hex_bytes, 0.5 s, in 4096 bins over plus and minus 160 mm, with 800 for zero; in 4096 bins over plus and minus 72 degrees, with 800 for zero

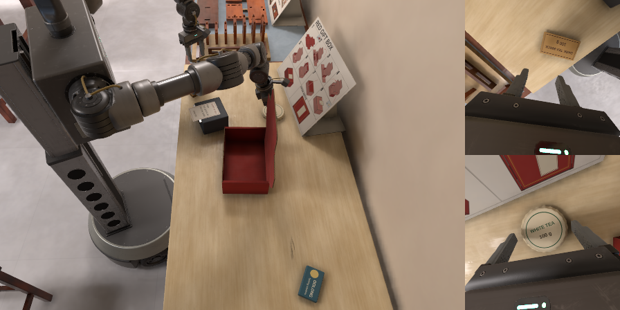R 169 988 950, 34 94 1, 2 0 -100, 110. L -164 896 1174, 7 99 -8, -77 0 -63, 56. Base. Camera 1028, 0 82 58, 100 0 0

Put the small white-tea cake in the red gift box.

7AD7FB8E47FF8037F70008008008008008008007EB800800800
